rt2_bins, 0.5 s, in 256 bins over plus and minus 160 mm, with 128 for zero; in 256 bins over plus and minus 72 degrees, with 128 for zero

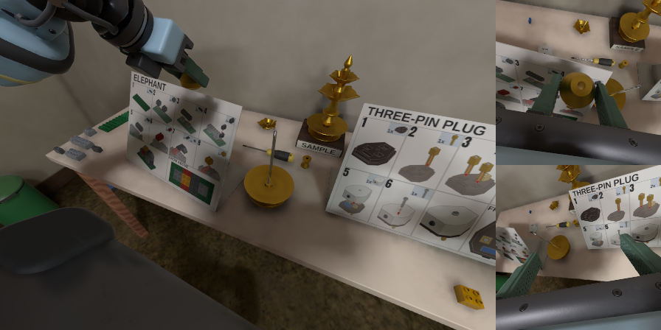R 412 -197 424, 69 39 -60, 31 -92 -24, 110. L 499 302 339, 68 -6 -73, -8 -100 0, 47. Base. Head 26 46. Camera 202 35 485, 63 30 -72, 43 -90 0

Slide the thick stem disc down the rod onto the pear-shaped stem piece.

0 128 128 128 128 128 128 0 128 128 128 128 128 128 169 162 72 139 128 128
